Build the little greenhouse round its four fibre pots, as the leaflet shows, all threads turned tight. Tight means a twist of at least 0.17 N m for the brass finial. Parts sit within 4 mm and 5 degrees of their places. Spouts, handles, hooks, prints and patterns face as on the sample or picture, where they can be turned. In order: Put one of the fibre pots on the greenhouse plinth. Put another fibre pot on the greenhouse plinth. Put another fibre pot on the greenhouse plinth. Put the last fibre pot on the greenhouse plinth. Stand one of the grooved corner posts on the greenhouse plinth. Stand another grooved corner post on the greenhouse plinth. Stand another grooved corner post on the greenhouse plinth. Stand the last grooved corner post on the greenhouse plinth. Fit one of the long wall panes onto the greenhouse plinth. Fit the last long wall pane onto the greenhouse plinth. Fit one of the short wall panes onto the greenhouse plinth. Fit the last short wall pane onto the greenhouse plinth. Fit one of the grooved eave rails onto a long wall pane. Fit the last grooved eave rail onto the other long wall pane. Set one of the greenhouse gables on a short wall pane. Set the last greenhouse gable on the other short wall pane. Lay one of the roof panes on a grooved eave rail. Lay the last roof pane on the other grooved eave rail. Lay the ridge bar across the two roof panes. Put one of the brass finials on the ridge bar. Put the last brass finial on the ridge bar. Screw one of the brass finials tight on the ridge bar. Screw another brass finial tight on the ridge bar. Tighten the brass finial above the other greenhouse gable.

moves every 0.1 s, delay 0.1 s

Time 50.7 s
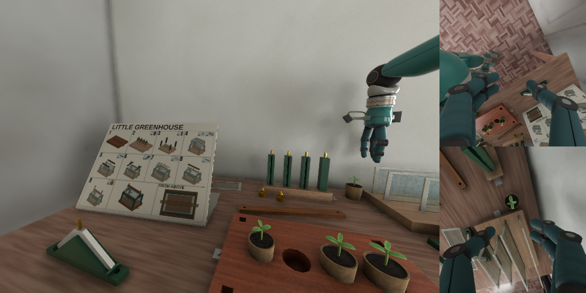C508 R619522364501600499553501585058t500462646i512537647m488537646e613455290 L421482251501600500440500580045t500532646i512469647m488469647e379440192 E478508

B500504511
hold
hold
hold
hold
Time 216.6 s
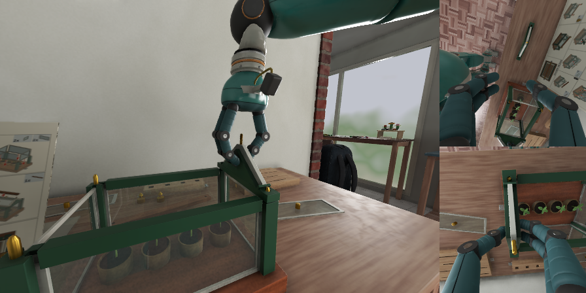C508 R509515318494600498408494462015t500484644i512516646m488517646e585448303 L421482251500600500440500580045t500532646i512469647m488469647e378440192 E478508

R501511500
R501511500
R501510500
Rt500529484m500477490
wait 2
R501505500t500525487i500478491m500479491
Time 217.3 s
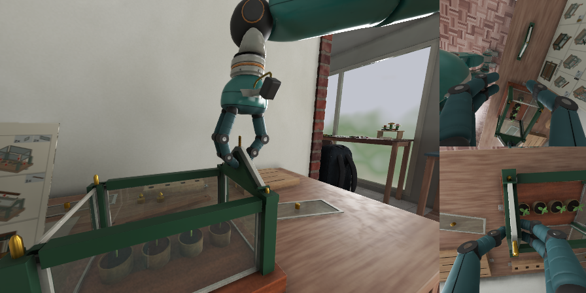C508 R508515318494600499408494462015t500484644i512517646m488517646e585448304 L421482251500600500440500580045t500532646i512469647m488469647e378440192 E478508

R501500500t500519492i500484494m500485495
R501500500t500507498i500494499m500494499
Rt500499500i500501500m500501500
Rt500498500i500502500m500502500
Rt500497499i500502499m500503499
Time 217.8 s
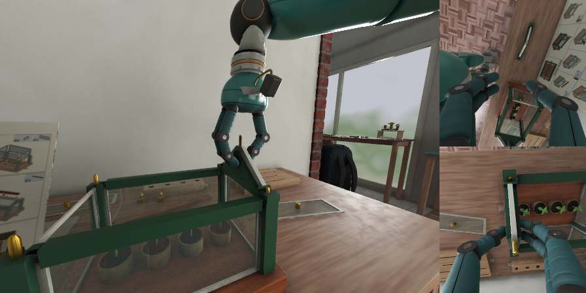C508 R509515318495600498408494462020t500482645i512519647m488519646e585448304 L421481251500600500440500580045t500532646i512469647m488469647e378440192 E478508

Ri500502499
R500500500
hold
Ri500501500
Rt500498501m500501500
Rt500497502i500501501m500501501
hold
Rt500498501
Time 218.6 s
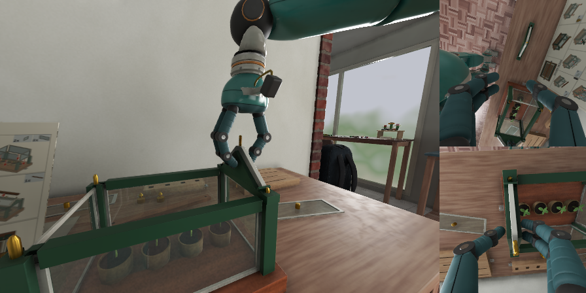C508 R509515318495600498408494462027t500477645i512522647m488522646e585448304 L421482251500600500440500580045t500532646i512469647m488469647e378440192 E478508

R500500500 L499502500t500496500i500504500m500505500
R500495500 L497507500500501500500t500497499i500502499m500503499
R500489500 L493514500500503500500t500497500i500503500m500503500
R500479500 L487527499500505500500t500497500i500502500m500502500
R500470500e500486495 L482539499500506500500t500495499i500504499m500504499
R501462499500499500500e500482493 L478547499500508500500t500499500i500501500m500501500
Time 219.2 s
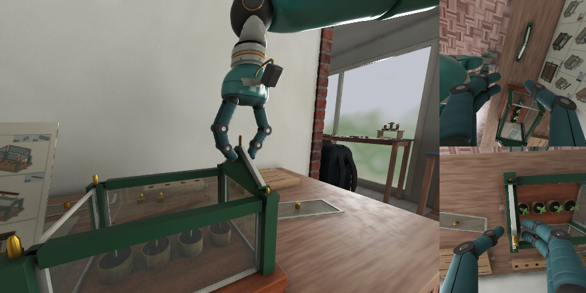C508 R509510318495600498408494462028t500477645i512522647m488522647e585446303 L417488251500600500443500582038t500528645i512472646m488473647e377443189 E478508

R503458497500495500500 L475552499500509500500t500501500
R509460492500487500500 L474553499500509500500
R517468487500479499500 L475553499501509500500
R526478482500468498500 L478549499501509500500
R532487477501459498500 L480542499500508500500
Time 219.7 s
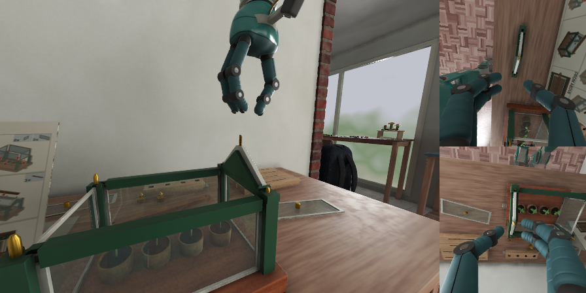C508 R513489315495600498416495445028t500477645i512522647m488522647e588439298 L404516251500600500457500590036t500527645i512473646m488474647e374451182 E478508

R535493474501454498500e531500484 L485530500500505500500
R536496474501454498500 L492518500501503500500
R534496475501456499500 L496509499
R530497478501461499500
R522497484501471499500
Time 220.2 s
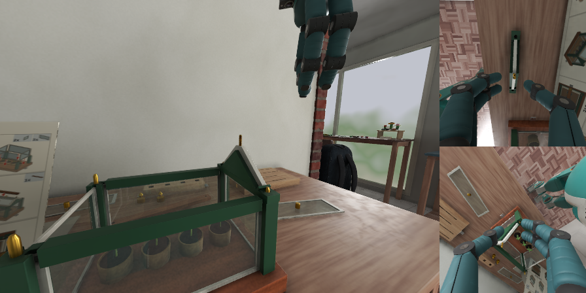C508 R532484301499600498483498402028t500477645i512522647m488522647e605440290 L397531251501600501466499594036t500527645i512473646m488474647e373455181 E478508

R513498490500482499500
R505500496500491500500
hold
hold
R500500500 L500505502
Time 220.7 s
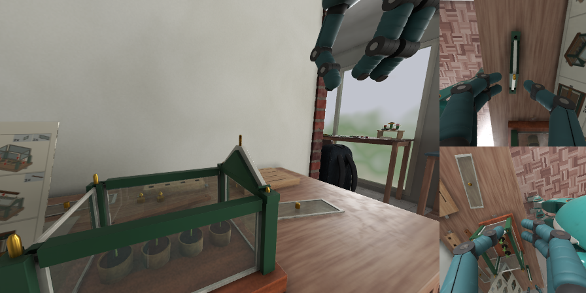C508 R538483296500600500514500401028t500477645i512522647m488522647e611441286 L397531250501600501466499594036t500527645i512473646m488474647e373455181 E478508

L500511503
L500519502499501500500e499502509
L499525501e499505510
L500527501
L500526500t500498500i500502500m500502500
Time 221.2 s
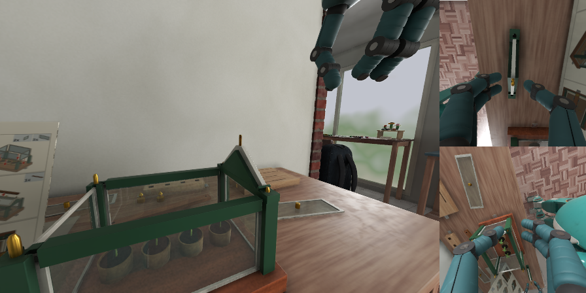C508 R538483296500600500514500401028t500477645i512522647m488522647e611441285 L397540251500600500466500594036t500527645i512473646m488474647e372458185 E478508

L500520500t500496499m500503499
L500512500t500498500m500502500
L500506500t500496499i500503499m500504499
Lt500501500i500499500m500499500
L500500500t500501501i500500501m500499501
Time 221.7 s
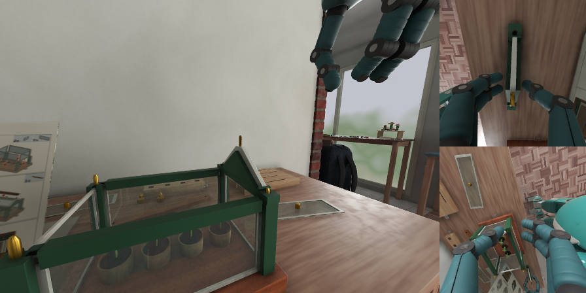C508 R538484296500600499514499401028t500477645i512522647m488522647e611441286 L397548251500600500466500594031t500524645i512476646m488476646e372461187 E478508

Lt500498501i500503501m500503501
Lt500490501i500511501m500511501
Lt500497499i500503499m500503499
Lt500486495i500511496m500511496
Lt500496499i500504499m500504499
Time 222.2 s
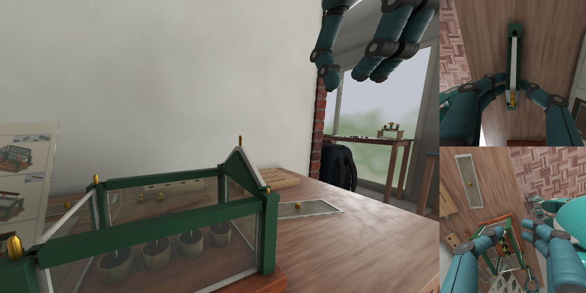C508 R538484296500600499514499401028t500477645i512522647m488522647e611441286 L397548251500600500466500594019t500519645i512482646m488482646e372461187 E478508

Lt500485495i500513497m500513497
Lt500475488i500521492m500521492
Lt500469483i500525488m500525488
Lt500470484i500524489m500524489
Lt500472485i500523490m500523490
hold
Lt500473486i500522490
hold
Lm500522490
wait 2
L500500501
hold
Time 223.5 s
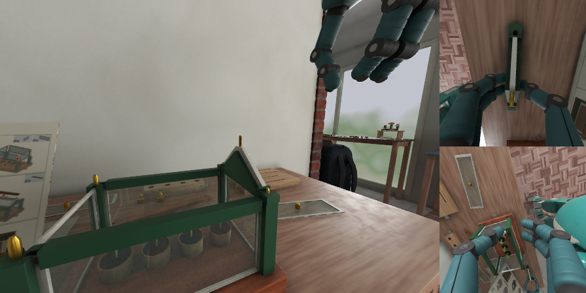C508 R538484296500600499514499401028t500477645i512522647m488522647e611441286 L397548252500600500466500594016t500517645i512484646m488484646e372461187 E478508

hold
hold
L500494500
L500487500
L503476503500502500500
L507466506500506500500
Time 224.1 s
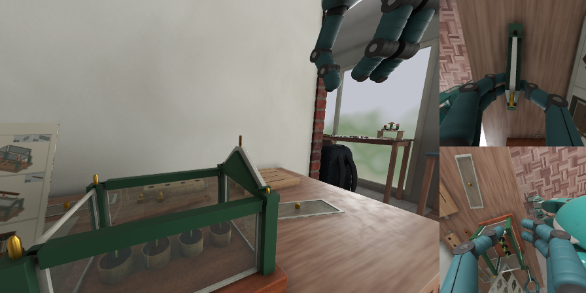C508 R538484296500600499514499401028t500477645i512522647m488522647e611441286 L397544252500600500467500594016t500517645i512484646m488484646e372459186 E478508

L515460513500513500500
L524461520499520500500
L532464527499527500500e505491536
L537467532499531501500
L539469533500533501500
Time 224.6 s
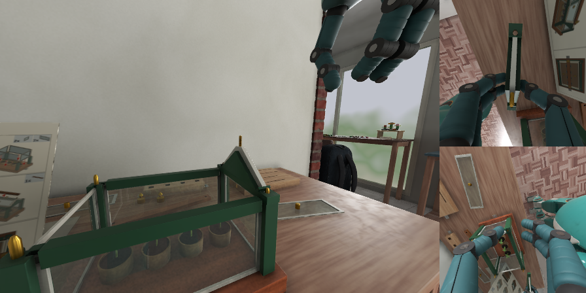C508 R538484296500600499514499401028t500477645i512522647m488522647e611441286 L407526260500600500496500600016t500517645i512484646m488484646e373455195 E478508

L540471533500533500500
L540471533499533500500
L540470534499533500500
L540470534500533500500e526488544
L540472533500533500500
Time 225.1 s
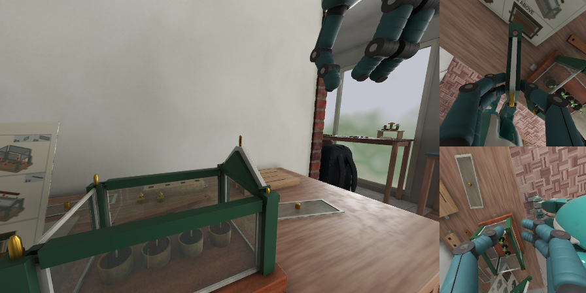C508 R538483296500600499514500401028t500477645i512522647m488522647e611441286 L431507280498600499561502579016t500517645i512484646m488484646e386450226 E478508

L537479530500531500500
L532488527500527500500
L523503520500520500500
L515513512500513500500
L507515506500506500500
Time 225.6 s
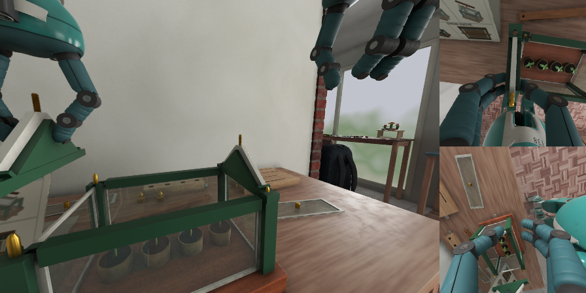C508 R538483296500600499514500401028t500477645i512522647m488522647e611441286 L448501294497600499591503541016t500517645i512484646m488484646e398450242 E478508

L503512502501502500500
hold
hold
L499500500
hold
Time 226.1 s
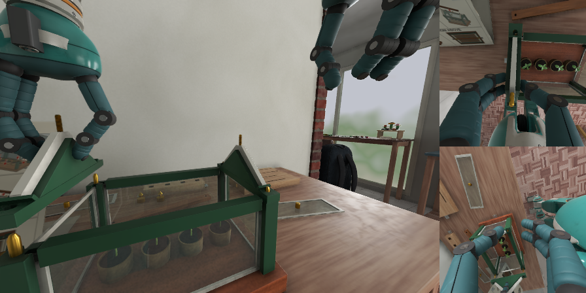C508 R538483296500600499514500401028t500477645i512522647m488522647e611441286 L449505296497600500593503537016t500517645i512484646m488484646e398451243 E478508

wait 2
L501502499
L501504500499499499500
L501506500t500474487i500523489m500521491
L501507500
L501507500
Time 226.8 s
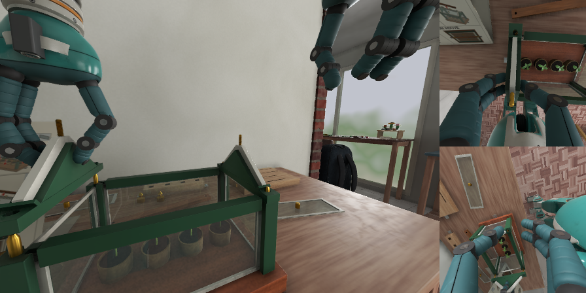C508 R538483296500600499514499401028t500477645i512522647m488522647e611441286 L450507295498600499592502538016t500517645i512484646m488484646e398453243 E478508

L501506499
L500507498
L500508499
L500506499499501500500
L500504499
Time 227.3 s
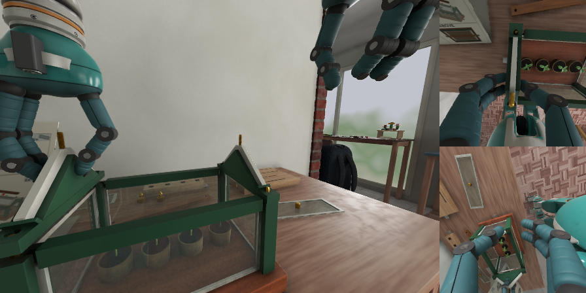C508 R538483296500600499514499401028t500477645i512522647m488522647e611441286 L450510295498600499592502538016t500517645i512484646m488484646e397454244 E478508

L500502500500500500500
hold
hold
L499503501
L499505501
L499508501
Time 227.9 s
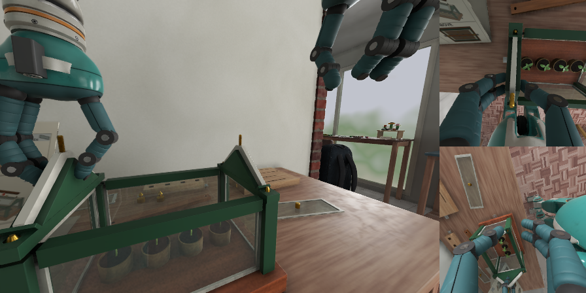C508 R538483296500600499514499401028t500477645i512522647m488522647e611441286 L450511295498600499593502538016t500517645i512484646m488484646e397455244 E478508

L500509500
L500511499
L500512499
L499510500t500472485i500522491m500523490
hold
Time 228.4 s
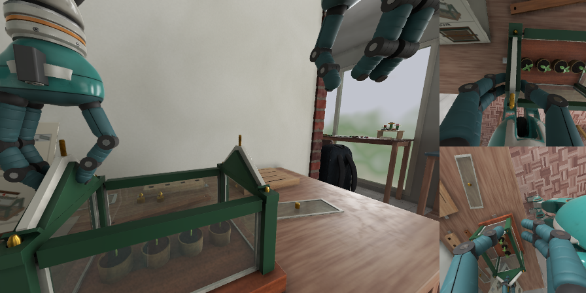C508 R538483296500600499514499401028t500477645i512522647m488522647e611441286 L450513295498600499593502538016t500517644i512484645m488484646e397456244 E478508

Lt500471484i500523490m500524489
hold
L499509500t500472486i500522491m500523490
L499504500t500475487i500521492m500521491
L499500500t500481492i500515495m500516494
L499500500t500493498i500505499m500506499
Lt500501500i500499500m500499500
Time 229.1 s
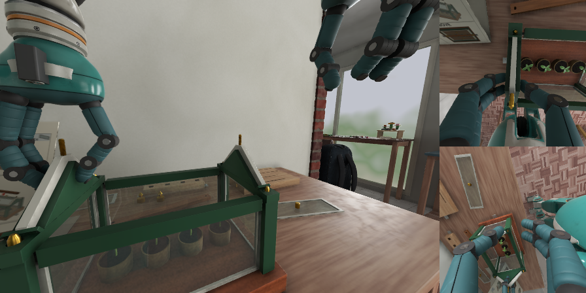C508 R538483296500600499514499401028t500477645i512522647m488522647e611441286 L450512295498600498593502538016t500517644i512483646m488484646e397455244 E478508

Lt500502500i500498500m500498500
Lt500502499i500497499m500497499
hold
L500500500
Li500499500m500499500
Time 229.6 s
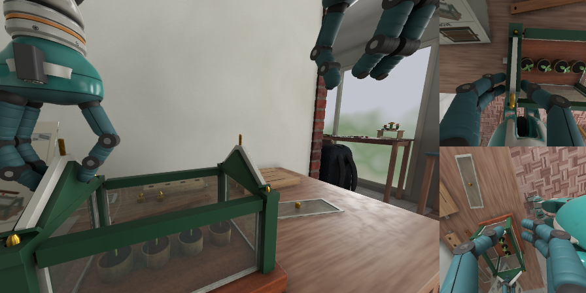C508 R538483296500600500514500401028t500477645i512522647m488522647e611441286 L450512295498600498593502538023t500520644i512480645m488481646e397455244 E478508

hold
hold
R502506506t500502500i500498500m500499500 L500495500
R504514512t500509497i500492498m500493498 L500488500
R508524522t500503499i500497499m500498499 L500477501
R511534530500500499500t500509497i500492498m500492498 L500467500e504481496
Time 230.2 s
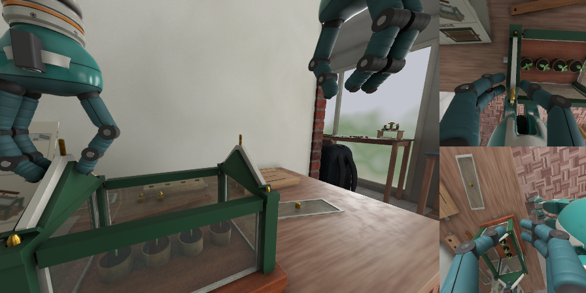C508 R539487300500600499514499401020t500481644i512518646m488519646e612442286 L450509295498600498593502538023t500520644i512480645m488480646e398454244 E478508

R513541537500499499500t500498502i500501501m500500501 L499459499500498500500m500499500
R514544540t500503500i500497500m500498500 L496455496500495500500t500501501i500499501m500498501
R515547541t500496502i500503501m500502501e501514505 L491460488500486500500t500502501
R514546541501499500500e499512506 L486468480500475500500t500502501i500499501
R514545541 L479480470500464499500t500502501
